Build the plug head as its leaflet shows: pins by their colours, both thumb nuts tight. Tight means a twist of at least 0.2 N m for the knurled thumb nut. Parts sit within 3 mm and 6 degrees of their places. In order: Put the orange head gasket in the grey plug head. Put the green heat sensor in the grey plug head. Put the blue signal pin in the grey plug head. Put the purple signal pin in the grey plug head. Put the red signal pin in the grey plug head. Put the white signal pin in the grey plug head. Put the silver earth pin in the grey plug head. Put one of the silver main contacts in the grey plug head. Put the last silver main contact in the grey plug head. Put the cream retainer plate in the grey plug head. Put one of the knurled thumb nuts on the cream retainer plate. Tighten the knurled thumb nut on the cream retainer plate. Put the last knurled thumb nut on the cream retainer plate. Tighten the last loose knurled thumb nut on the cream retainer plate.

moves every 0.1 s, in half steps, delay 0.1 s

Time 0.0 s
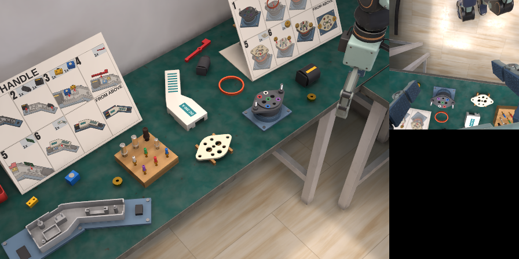C550 R581706446500600500454500411138e609598371

hold
B504499495
B514497483
B526494468
B538490454
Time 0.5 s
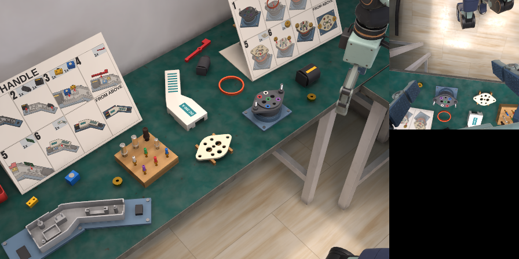C550 R581706449500600501451501413138e607598373

B548487441
B554485434
B556484431
B554485433
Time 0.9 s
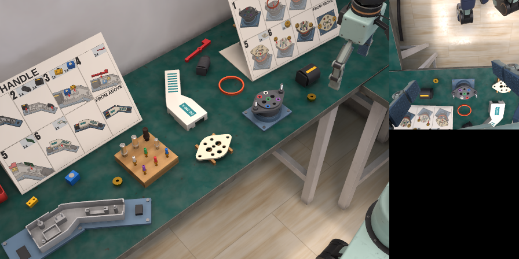C550 R585706470500600500436500423138e598598388

B550486438
B542489448
B532492460
B520495475
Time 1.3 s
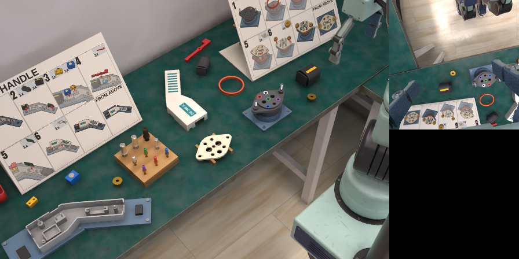C550 R592707489500600500423500436138e590598408

B507498490
hold
hold
hold
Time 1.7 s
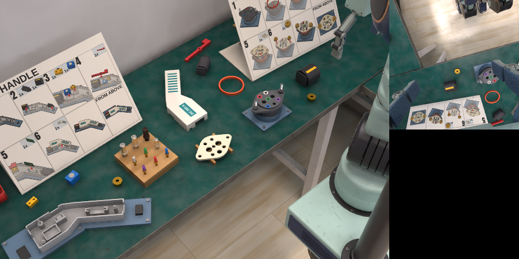C550 R594706491500600500421500438138e589598412

hold
hold
R496502502500498500500
R480510512500492500500
R458522523500482500493
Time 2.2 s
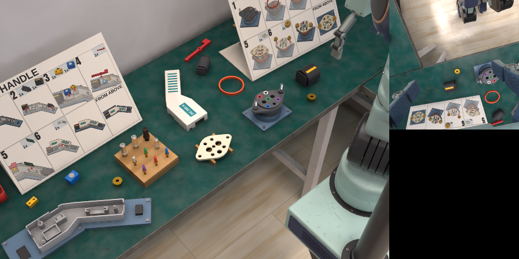C550 R593707492500600500422500438138e589598412

R438532533500474500500
R424540539500468500489
R418546541500464500500
R417546543502464500496
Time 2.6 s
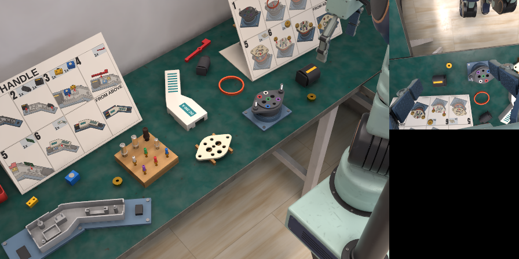C550 R581713498500600500434500425126e590601421

R416544541502466500500
R416544539502466502496
R416544541502464502500
R420544541500464500496
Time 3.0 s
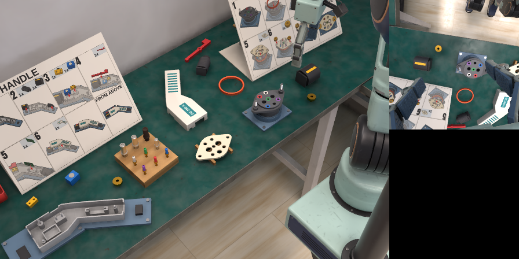C550 R563723507500600500457500410118e589608436

R421544543500466500500
R421546543502466502495e479552564
R421546543502466502500e475554562
R421546543502466500496e467556558
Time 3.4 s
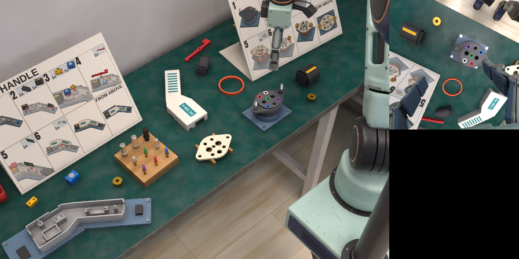C550 R545733516500600499483499402109e584619452

R421546543502466500500
R421546543502466502496
R430542539502466502500
R442546535502468502500
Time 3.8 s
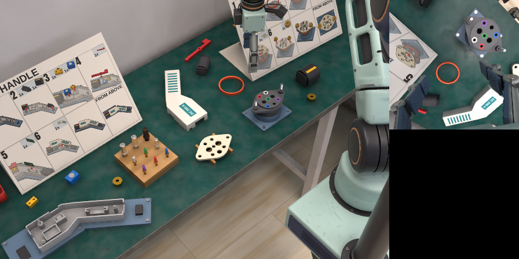C550 R527743526501600499509499400101e575633465

R458562525504480502500
R472578518504492502500
R486572512502498500500
R494556506
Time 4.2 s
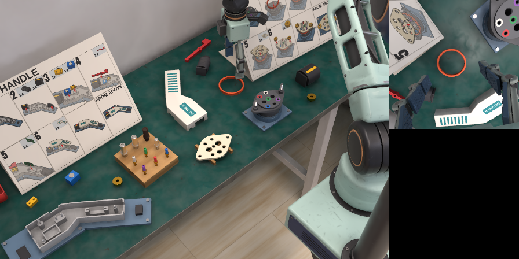C550 R517757531500600500525500403101e568646472

R498530502
hold
hold
hold
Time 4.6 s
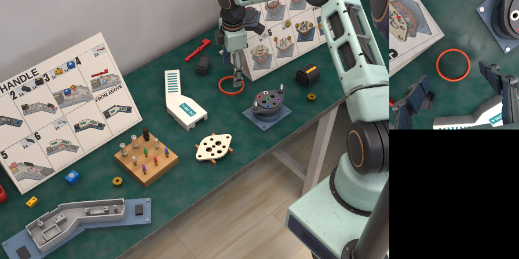C550 R516764532500600500525500403101e566651474

R500518502
R500534502
R500542500
R500540500
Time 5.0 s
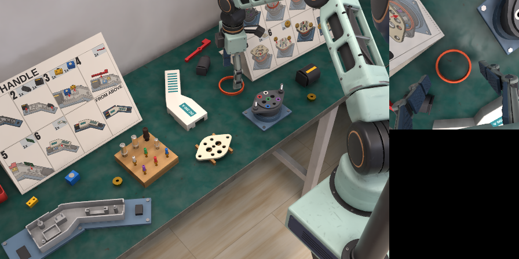C550 R516768532500600500525500403101e565653474

R498540502
R500536502
R500522500
hold
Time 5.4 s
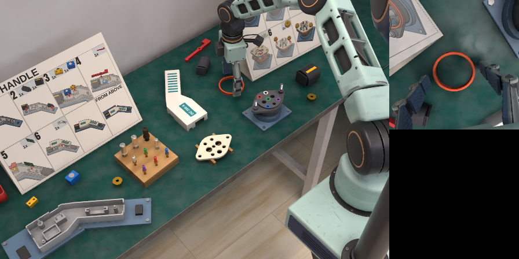C550 R516777532500600500525500403101e564659476

hold
hold
R500500500500500500480
hold
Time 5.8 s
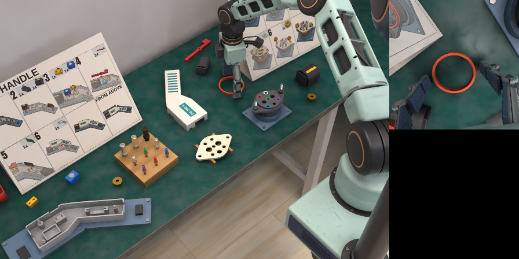C550 R516777532500600500525500403101e564659476

hold
hold
hold
hold
R500500500500500500495
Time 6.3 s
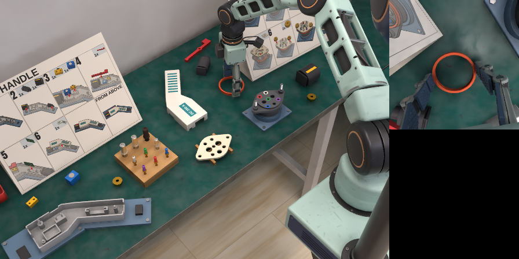C550 R516777532500600500525500403084e564659476

hold
R500488500
R500468500
R500440500
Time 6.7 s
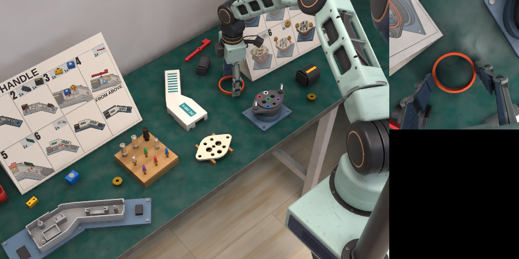C550 R516777532500600500525500403084e564658476

R500416500e518456486
R502402496
R508400490
R524418472
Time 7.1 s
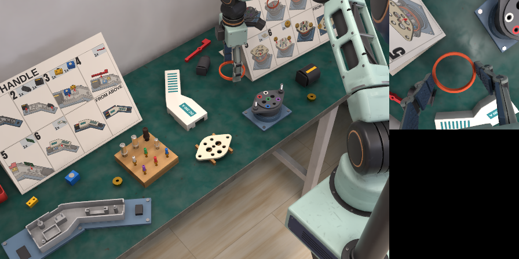C550 R517757532500600501525501403084e567648473

R549450445
R565480425498498500500
R571494417
R571500413
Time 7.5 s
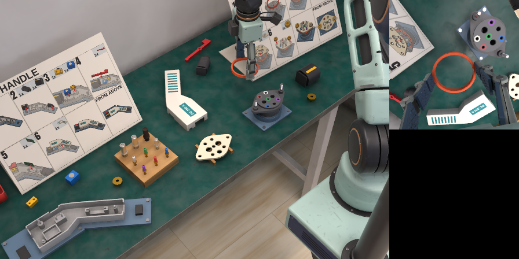C550 R528747519500600501526501403084e575632464

R571502415498500500500
R561514429
R541532451
R522548474
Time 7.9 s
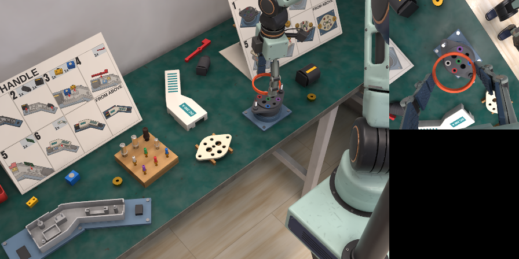C550 R542749502499600501526501403084e584620453

R508552492
R500540500
R498520502
hold
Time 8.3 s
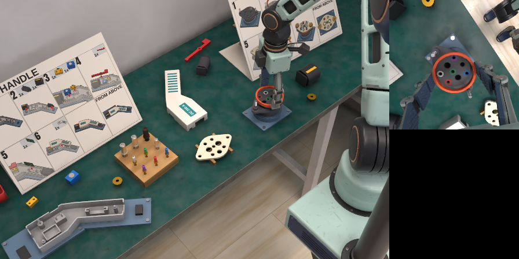C550 R543759500500600500526500403084e583623457

hold
hold
hold
R498502502
R496506502
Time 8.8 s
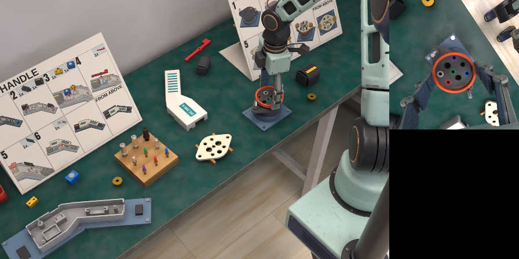C550 R543759500500600500526501403084e583624457

R498510502
R500510500
R500510500
R500510500
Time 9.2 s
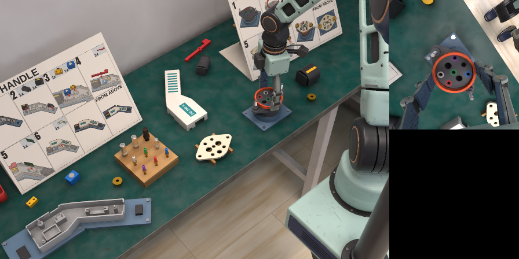C550 R543761501500600500526500403084e583625458

R500510500
R500508500
hold
hold
R500500500
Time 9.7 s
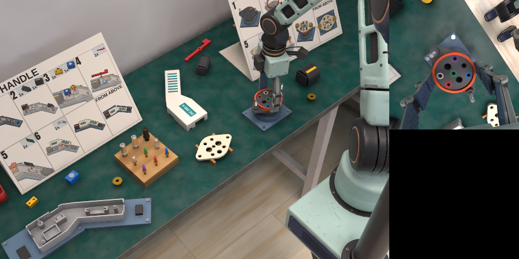C550 R543762501500600500526500403084e582626459

hold
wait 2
R500502500500500500514
R500502500500500500510
R500502500
